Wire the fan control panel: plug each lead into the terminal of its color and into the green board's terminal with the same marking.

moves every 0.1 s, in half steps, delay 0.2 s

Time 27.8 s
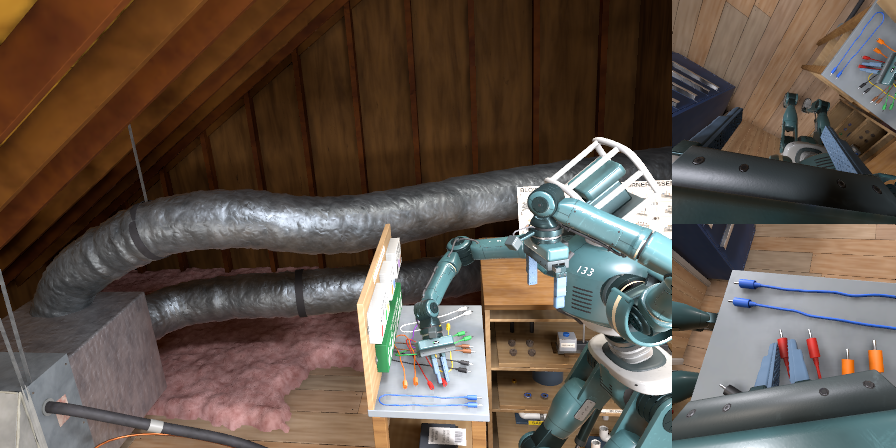C519 R555759611512582444402500480013e589692701 L602651533500600500486500599110e657627491

R500500500
hold
hold
R500504500500498500500
R498506498500498500477e496496496
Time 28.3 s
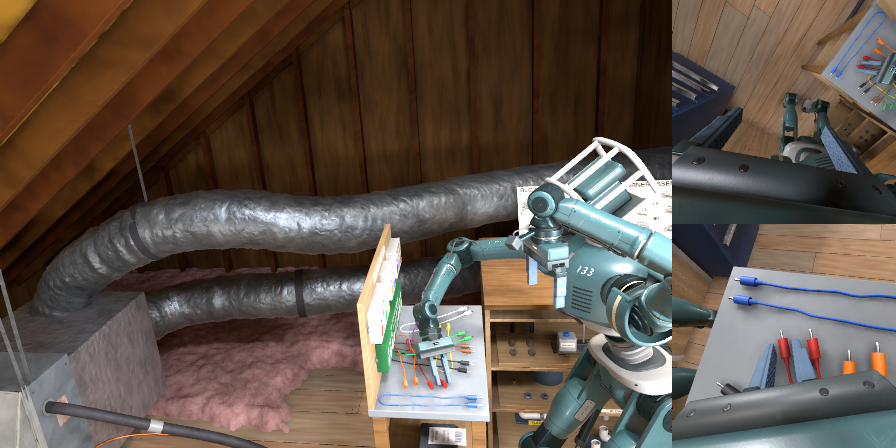C519 R556759611513582444403500478023e589693700 L602651533500600500486500599110e657627491

R500506498
hold
hold
hold
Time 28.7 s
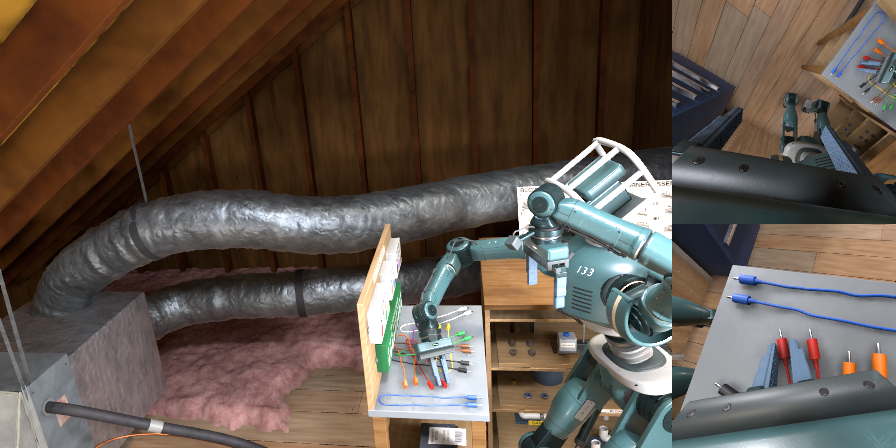C519 R555760611513582444403500477014e588692700 L602651533500600500486500599110e657627491

hold
R500490500500502500500
R500478500500506500500
R496464500500518500500
R494458501500532500500
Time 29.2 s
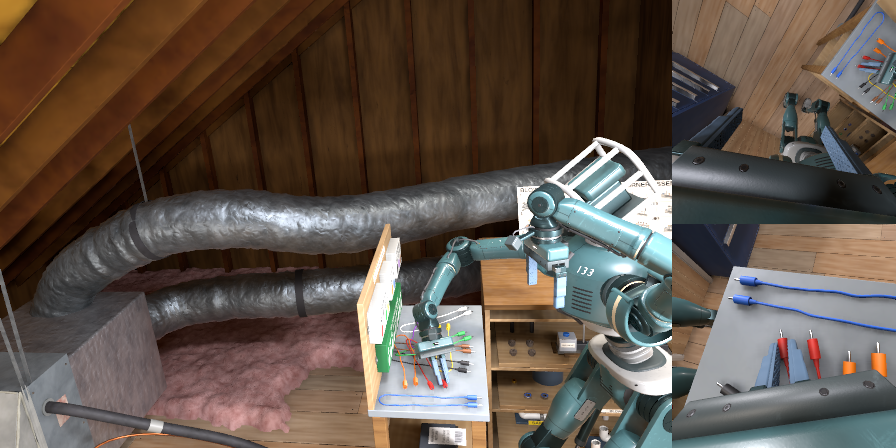C519 R556759611513582444402500478012e588692700 L602651533500600500486500599110e657627491

R492460501500538500500
R492466501498534500500
R494480501498520500500
R498494502
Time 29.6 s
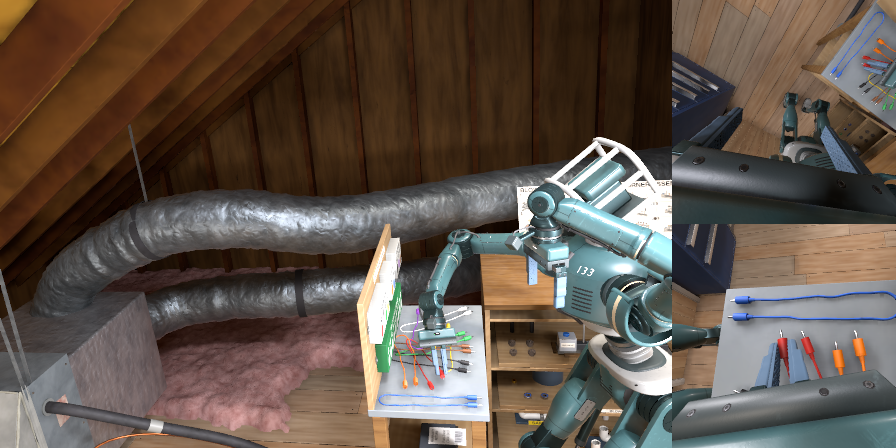C519 R554750611499582443400500501012e590686704 L602651533500600500486500599110e657627491

hold
hold
R502508498500494500500
R506520499500486500500
R508530499502478500500e492514485
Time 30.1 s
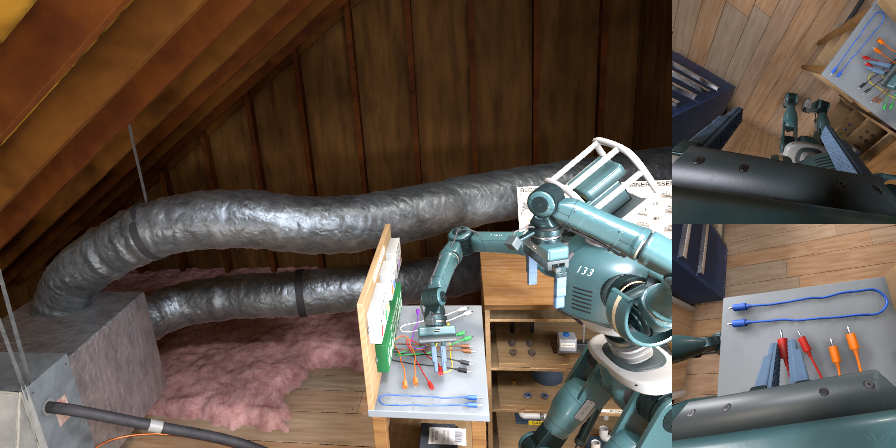C519 R554749611496582443400500507012e591685706 L602651533500600500486500599110e657627491

R508536499502474498500e490518481
R506534499500474500500e492524481
R504528498500476500500e492522481
R500518500500482500500e494514485
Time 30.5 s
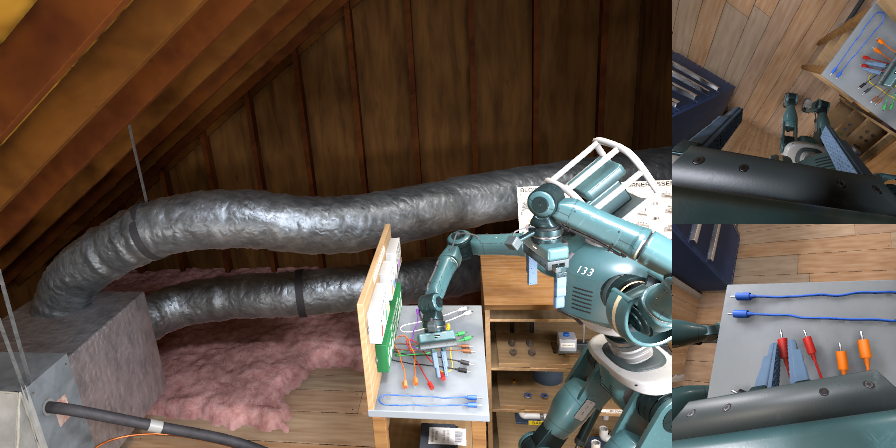C519 R555754611505582443400500492012e590688703 L602651533500600500486500599110e657627491

R500512500500490500511e495510489
R500506500500496500500e498504496
hold
hold
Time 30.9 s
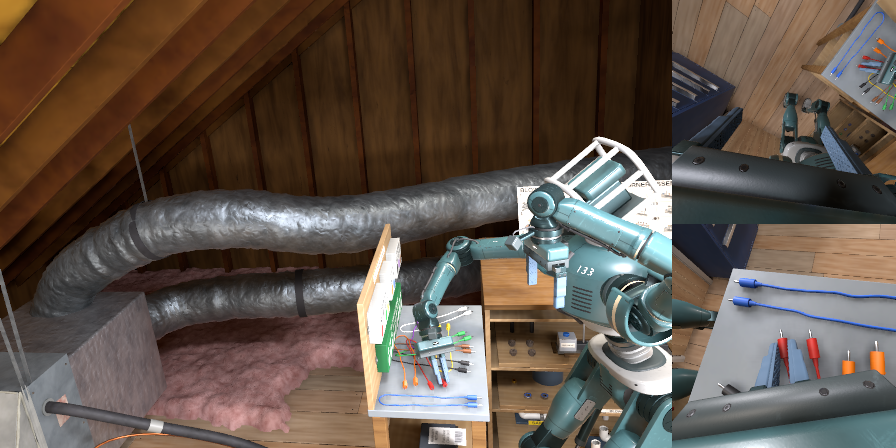C519 R555759611513582444402501478012e588691700 L602651533500600500486500599110e657627491

hold
hold
hold
hold
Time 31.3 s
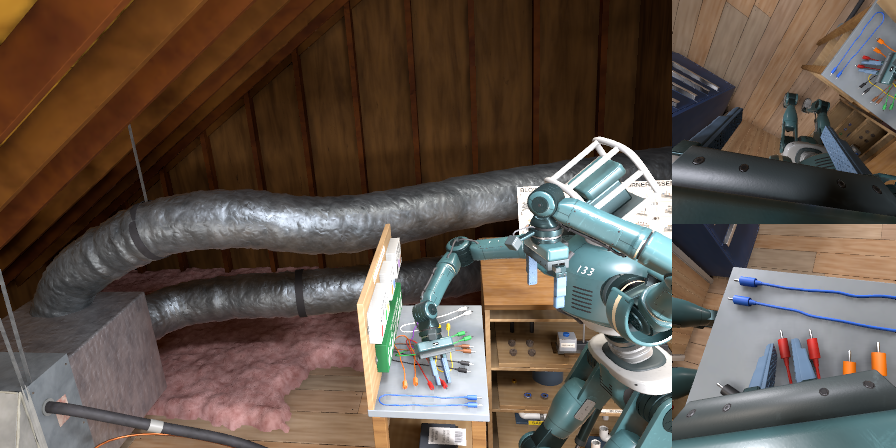C519 R556759611513582444403501478023e588692700 L602651533500600500486500599110e657627491

R500504502500500502500
R500506502500498502477
hold
R500502500500500500500
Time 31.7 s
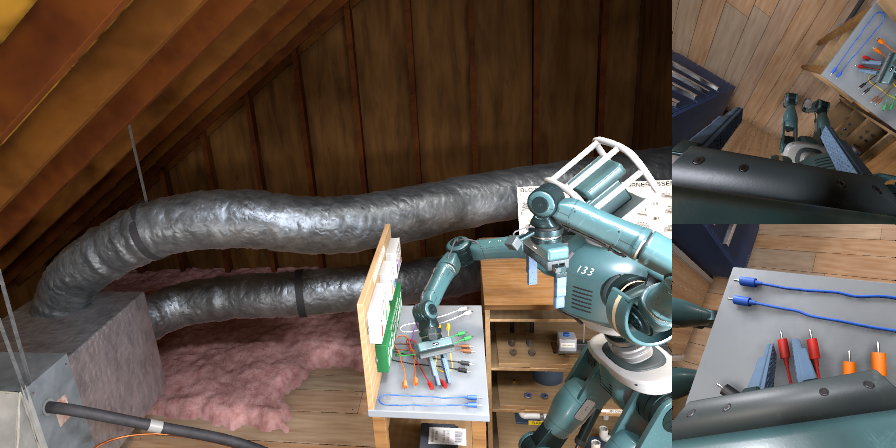C519 R555759611513582444403500478023e588692700 L602651533500600500486500599110e657627491

hold
hold
hold
R500490500500502500500
R500478500500506500500
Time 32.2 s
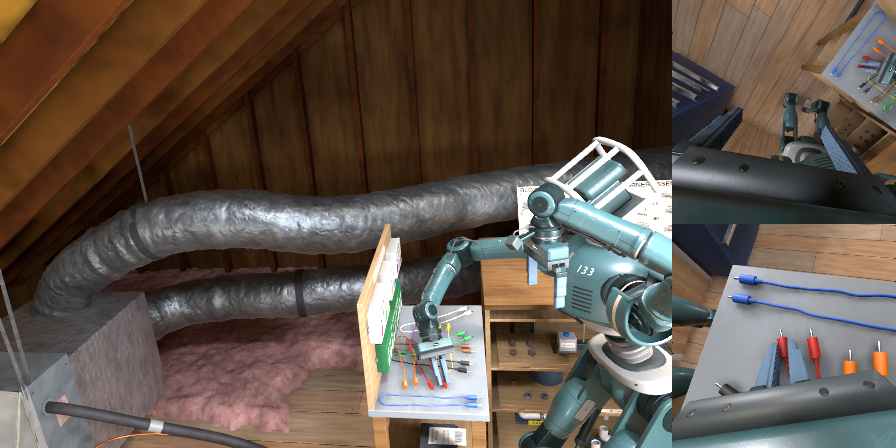C519 R556760611513582444403500477012e589692700 L602651533500600500486500599110e657627491

R496464502500518500500
R494458501500530500500
R492460501500536500500
R492466503500536500500e508466519
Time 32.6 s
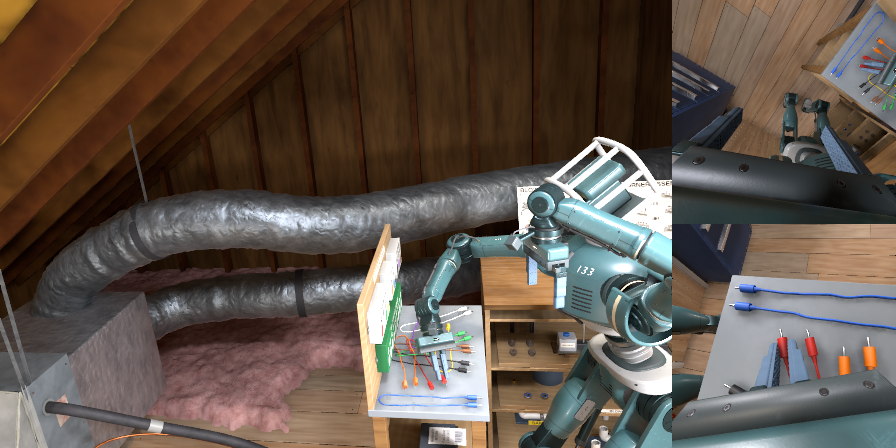C519 R555754611507582443401500487012e589690702 L602651533500600500486500599110e657627491

R494480501498522500500
R498492500
hold
hold
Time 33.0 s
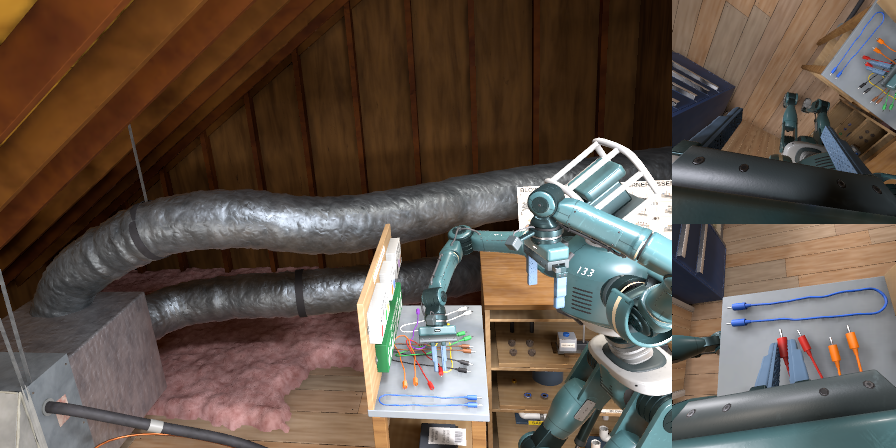C519 R554749611495582443400499507012e591684706 L602651533500600500486500599110e657627491

R502496504500506500500
R503492510500516500500
R502486516500526498500
R502480518500534498500
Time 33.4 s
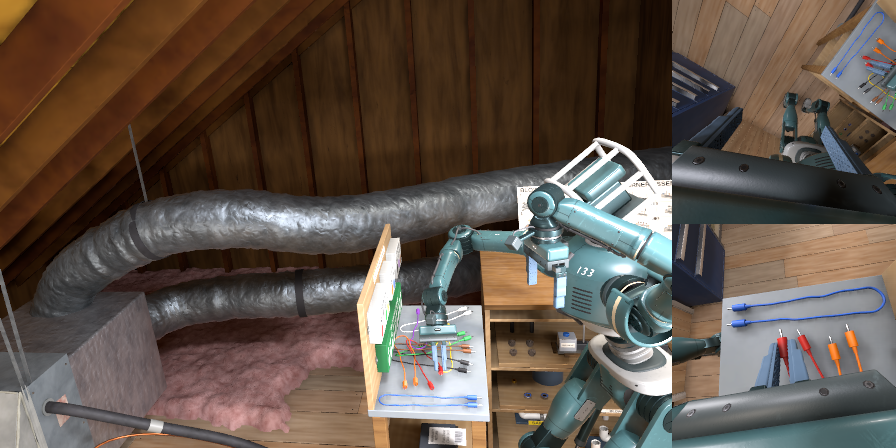C519 R554748612494582443401500511012e591683706 L602651533500600500486500599110e657627491

R504474523502536500500
R505470527500538500500
R505470531500538500500
R503472532500538498500
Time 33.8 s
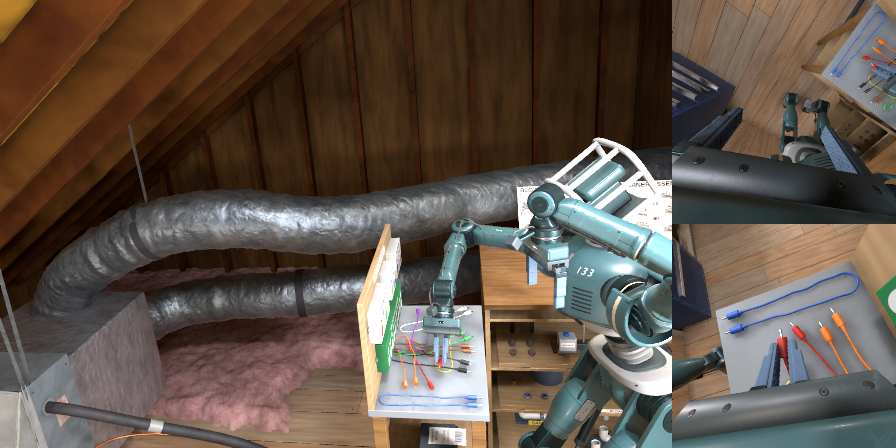C519 R555743616480582447406499535012e595679711 L602651533500600500486500599110e657627491

R499474532500538498500
R494478534500538498500
R492486535500538500500
R490492535500538500500e513494513
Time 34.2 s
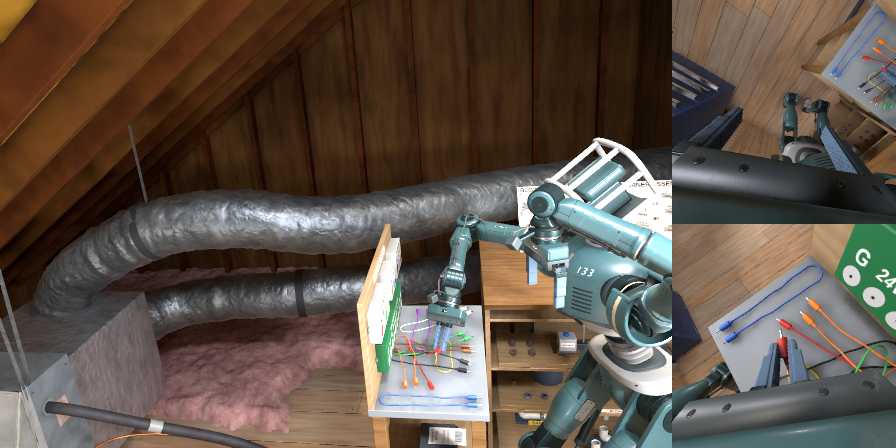C519 R555737623465582454420500560012e599677716 L602651533500600500486500599110e657627491

R488498535500538498500
R487500533500538498500
R485500531500538500500
R485502527500538500500
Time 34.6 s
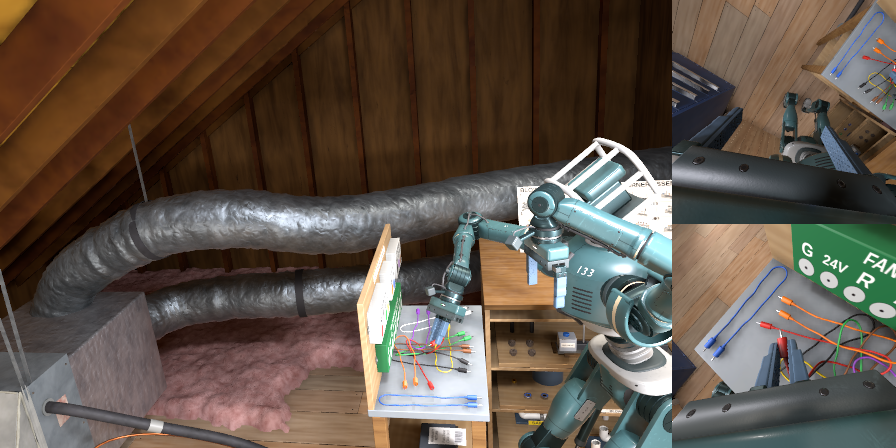C519 R552736631454582466440500580012e602676719 L602651533500600500486500599110e657627491

R486506523500538500500
R486508519500538500500
R480512514500538500500
R473516511500538498500
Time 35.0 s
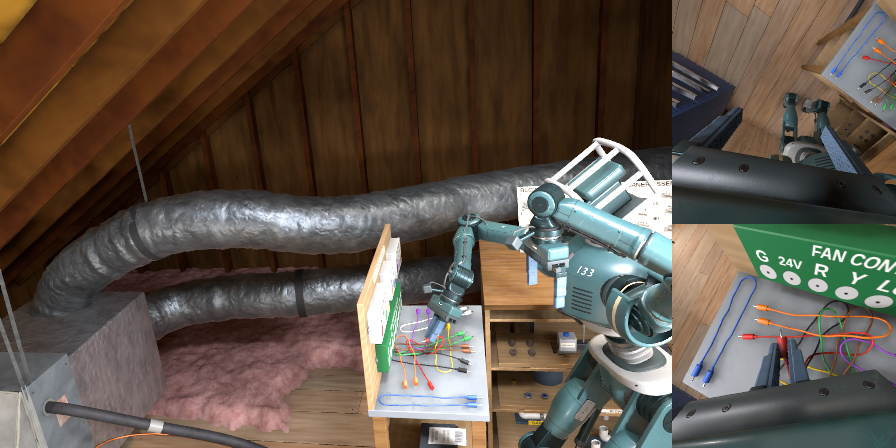C519 R549736637446582480466500594012e601677718 L602651533500600500486500599110e657627491

R463518510500538498500e468500464
R457518510500538500500
R457516510500538500500
R463514508500536500500
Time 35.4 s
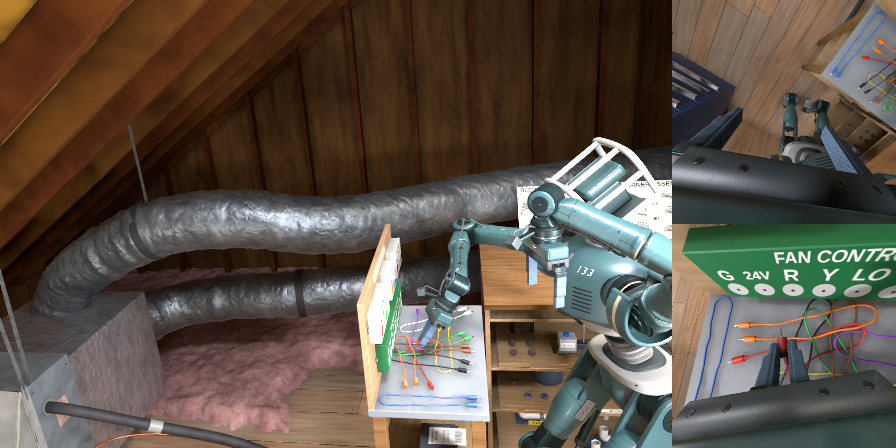C519 R542739639443582496494500600012e596679712 L602651533500600500486500599110e657627491

R473508505500528500500
R484504502500518500500
R492502503500508500500
R494502501500504500500
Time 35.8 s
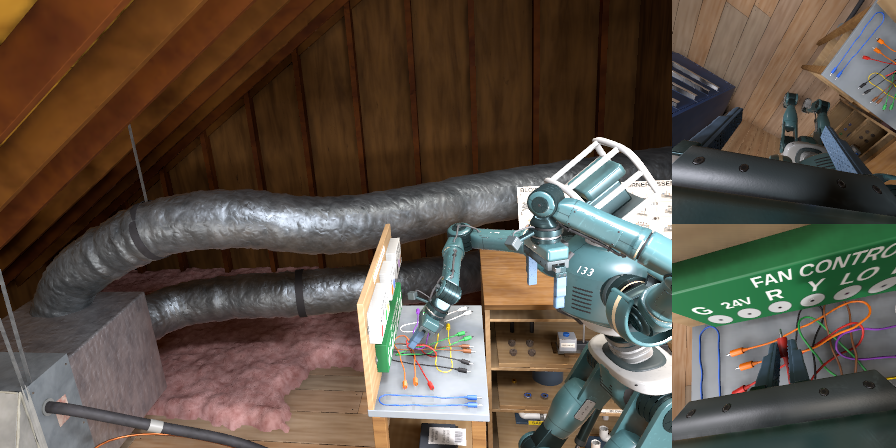C519 R535742641444582510518500598012e590681704 L602651533500600500486500599110e657627491

R498500500
hold
hold
hold
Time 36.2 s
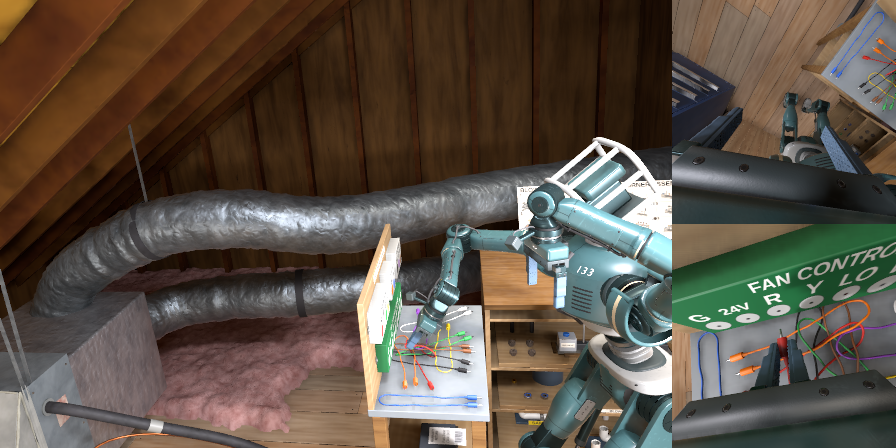C519 R534742641444582512521500598012e589681703 L602651533500600500486500599110e657627491

hold
R498498502
R495496506
R495494508
R493494505
R490498503
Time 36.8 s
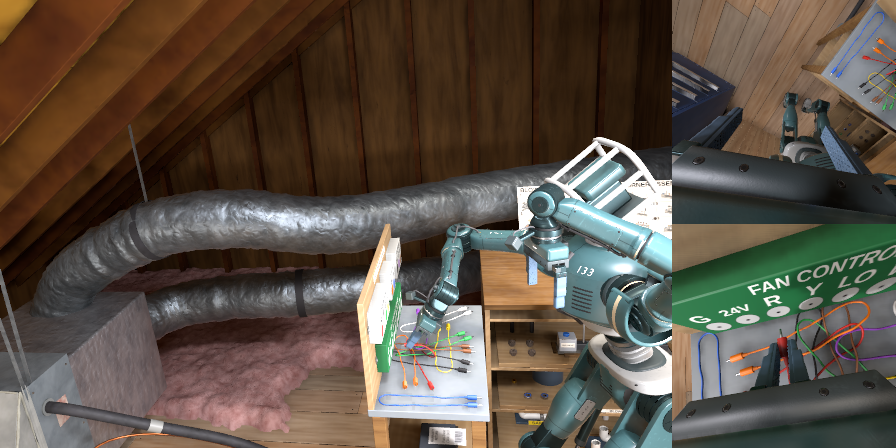C519 R534742641444582512521500598012e589681703 L602651533500600500486500599110e657627491

R488500503
R490500503
R490500501
R490500501
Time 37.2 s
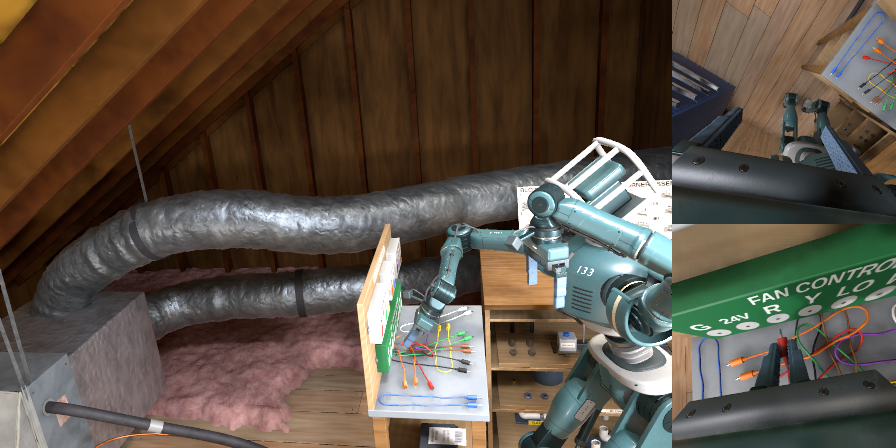C519 R532741642444582512521500598012e589680704 L602651533500600500486500599110e657627491

R490500503
R490500503
R490500501
R488500501
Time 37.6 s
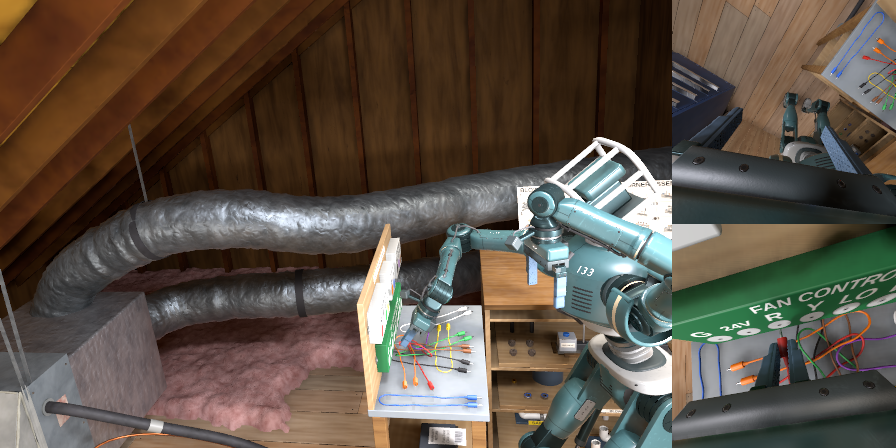C519 R529741643444582512521500598012e589681703 L602651533500600500486500599110e657627491

R488500503
R488498503
R486498503
R483498504
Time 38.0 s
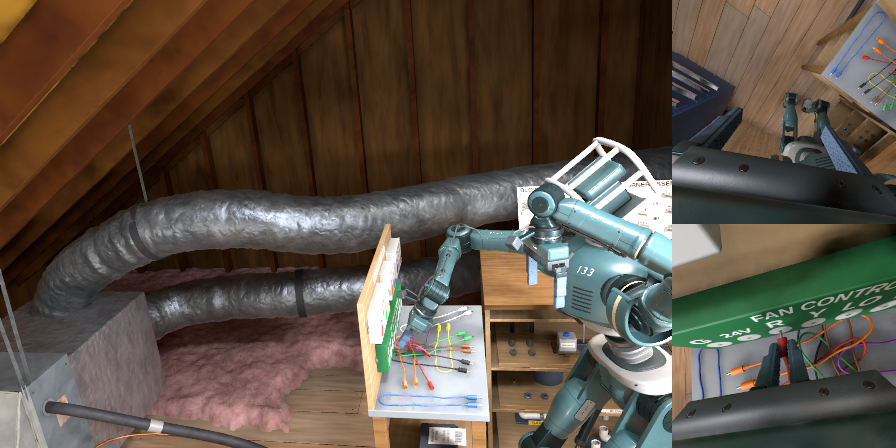C519 R527741643445583512521500598012e589681703 L602651533500600500486500599110e657627491

R484498502
R481498504
R477498504
R475498505
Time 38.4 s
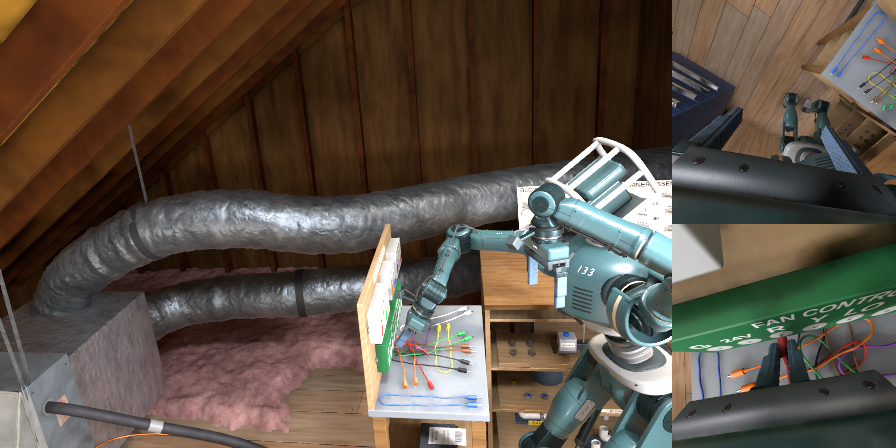C519 R526741644446583512521500598012e588681702 L602651533499600500486500599110e657627491

R473498505
R473498505e498494498
R469498507e498492498
R496504500500500500500
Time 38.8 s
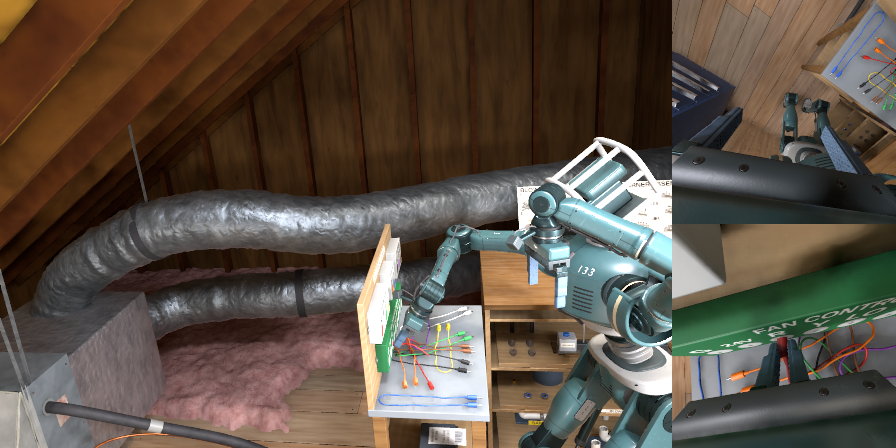C519 R525741644446584512521500598012e588681702 L603651533499600500486500599110e657627491

R496500502500500504500
hold
hold
hold
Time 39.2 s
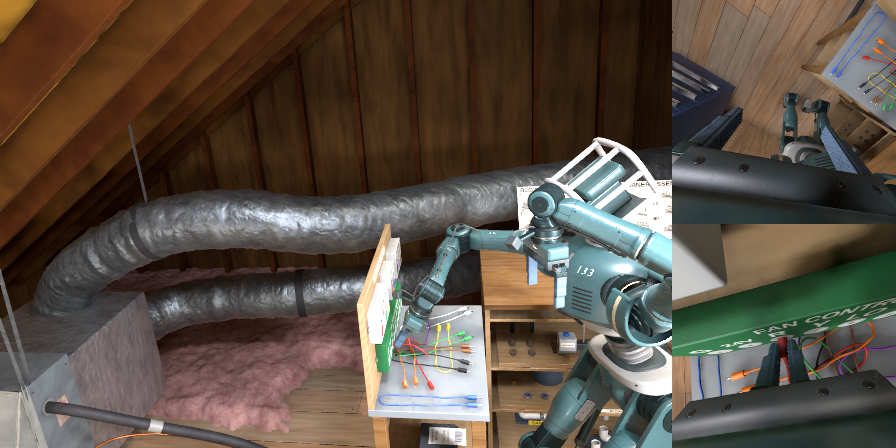C519 R525741644446584512521500598012e588680702 L602651533500600500486500599110e657627491

hold
R494498501502500504500
R498498500
R500496500
hold
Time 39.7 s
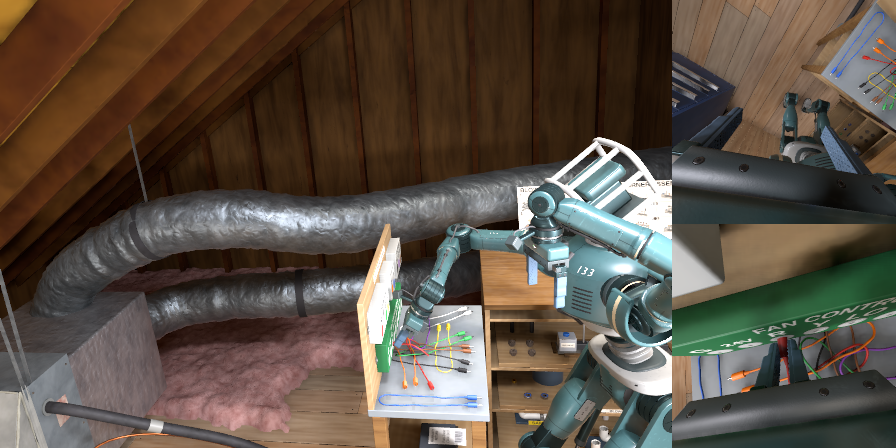C519 R525741644446583512520500598012e588680702 L602651533500600500486500599110e657627491

hold
R500496500500500502513
hold
R502498500
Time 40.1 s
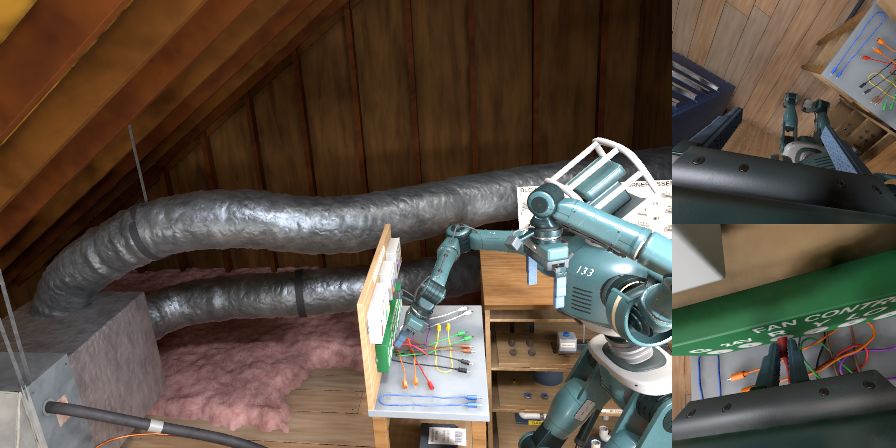C519 R525741644445583512520500598012e588680702 L602651533500600500486500599110e657627491

hold
hold
R504498500498502498500
R508492499498506496500
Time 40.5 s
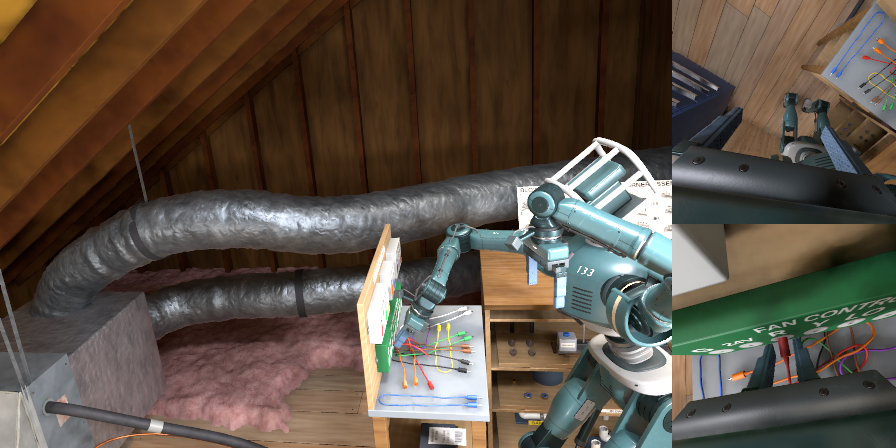C519 R525741644444582512520500598025e588680702 L602651533500600500486500599110e657627491

R515486495497510490500
R525482491497514486500
R533480489494520481500
R540484486492524477500
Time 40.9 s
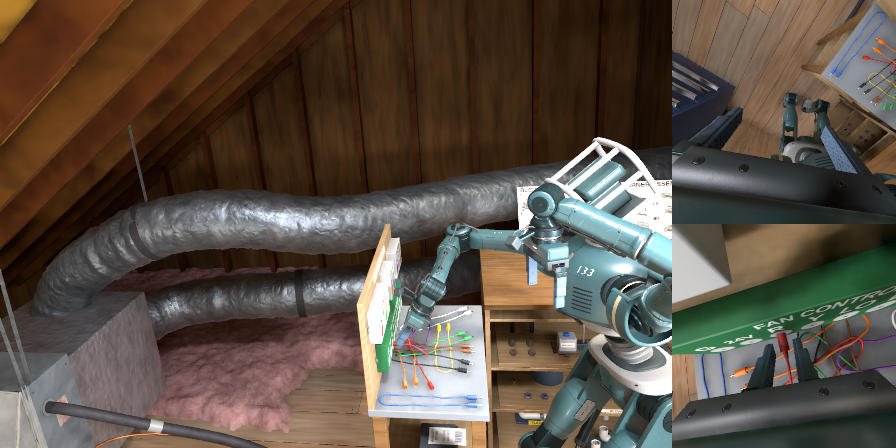C519 R527739643449585513526500597025e588679702 L602651533500600500486500599110e657627491

R542486484491526475500
R542490482491526475500
R542492480488524477500
R540494480486524478500
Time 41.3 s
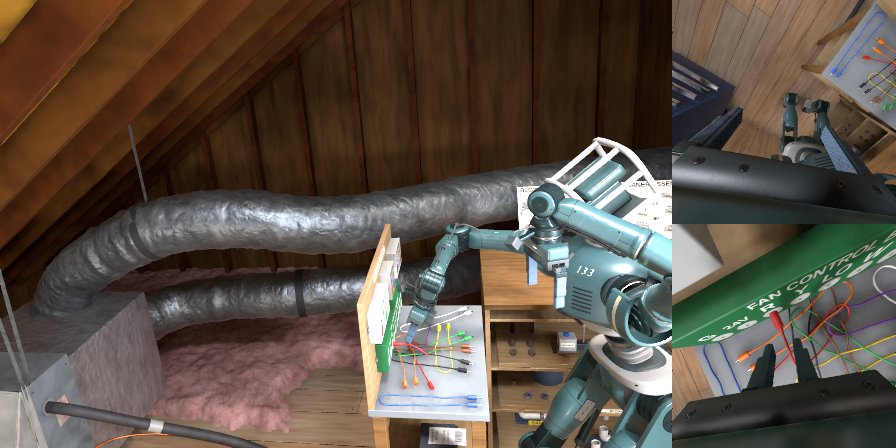C519 R536735640467593515543500590025e586678699 L602651533500600500486500599110e657627491

R541498478486526478500
R539500474484526478500
R535502470484526478500
R533502469484526478500
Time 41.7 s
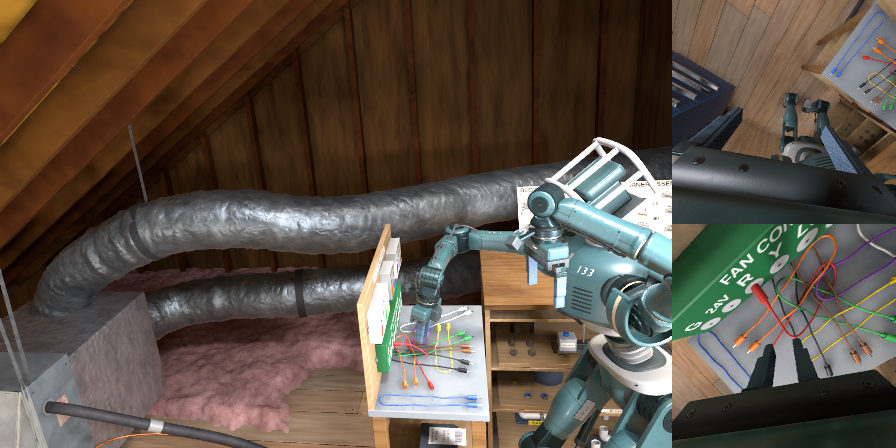C519 R545734636485598511560500580025e585678697 L602651533500600500486500599110e657627491

R528506465482526480500e497506494
R522510460480526482500
R512512459480526484500
R504516458480526484500
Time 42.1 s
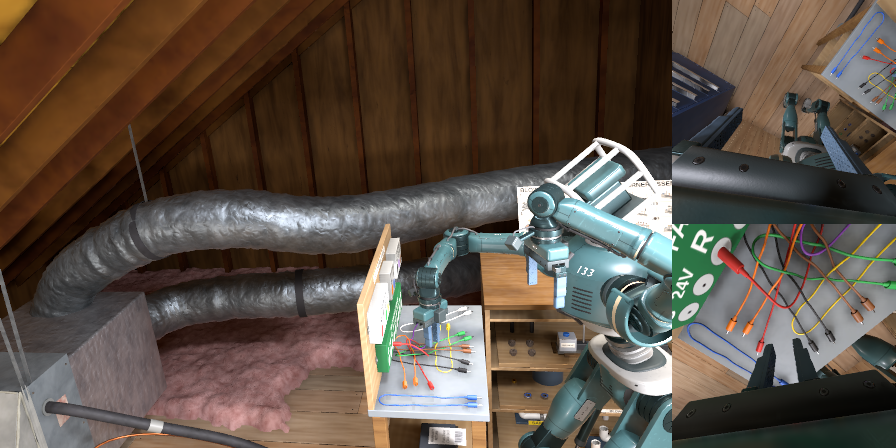C519 R551735628502600499574500567025e585681695 L602651533500600500486500599110e657627491

R494520459477526486500
R488522461477524488500
R483524466477524488500
R481526470477526490500
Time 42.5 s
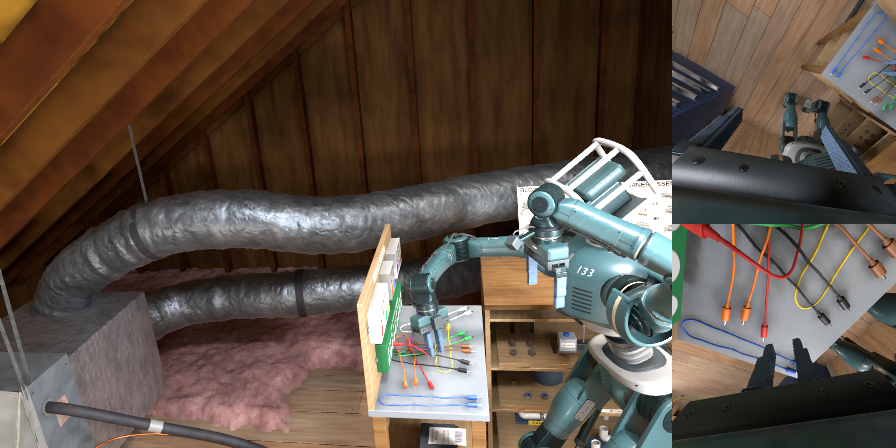C519 R552739619511598481586500551025e584685693 L602651533500600500486500599110e657627491

R479530474477526492500
R480534480475526491500
R485534486475526491500
R489530493477526494500
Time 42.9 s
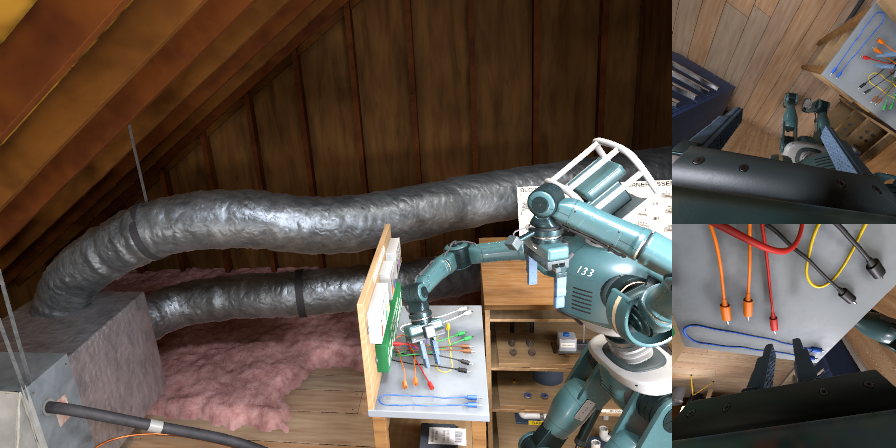C519 R548745613513592462594500533025e585692693 L602651533500600500486500599110e657627491

R490522497482520496500
R492514499486512499500
R494506499492508499500
R498502502496504500500
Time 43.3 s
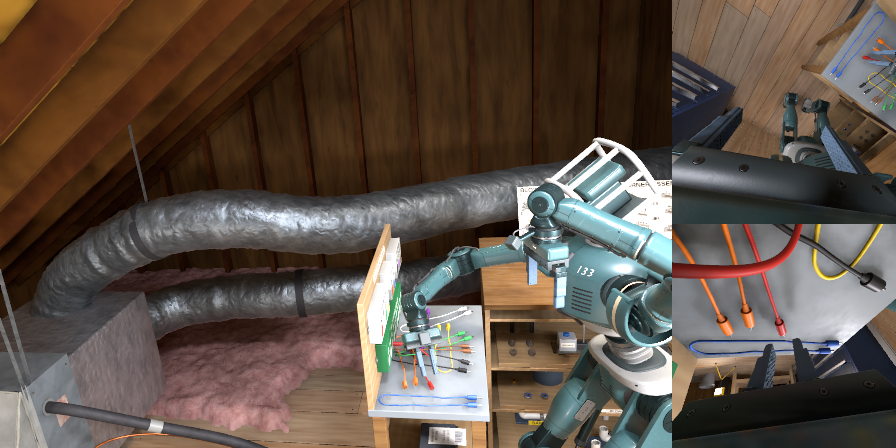C519 R545751611510584447598500518025e588699696 L602651533500600500486500599110e657627491

R500502500
hold
hold
hold
